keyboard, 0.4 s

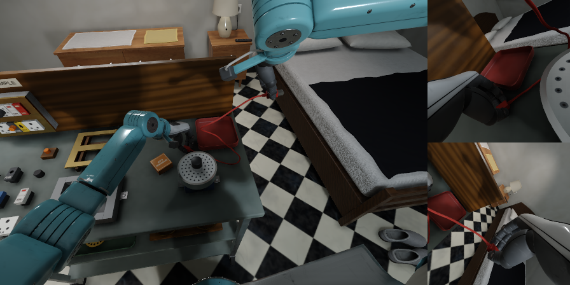R 132 260 377, 37 93 3, -6 0 100, 11, tips 16 33 124, 24 59 125, 7 59 125. L -99 538 431, 14 99 -7, -43 0 -90, 9, tips 15 -35 124, 24 -59 125, 6 -59 125. Base. Camera 554, 0 77 64, 100 0 0

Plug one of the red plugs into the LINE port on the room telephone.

R> a9 f4 w1 x11 L> a17 r6 w7 x9
